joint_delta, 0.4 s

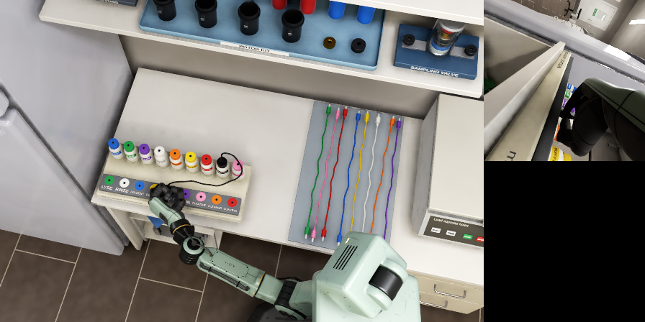R joints -68 10 88 -69 -40 -8, 485 515 829, 97 -11 -23, 14 98 11, 0, tips 20 42 126, 25 67 130, 8 54 76, -14 51 67. Torso joints 557. Base. Camera -177 210 2530, 41 4 -91, 6 -100 -2

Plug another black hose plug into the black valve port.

R501495471460512551500t506522487i505477485m500499500r500500500 T499 B500500499
